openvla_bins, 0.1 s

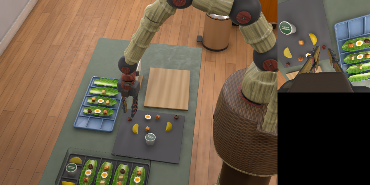R -42 82 1919, 1 73 69, -93 -25 28, 30. Base. Camera 2316, -1 -73 -69

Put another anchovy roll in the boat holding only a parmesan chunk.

127 131 132 128 125 126 58 128 128 128
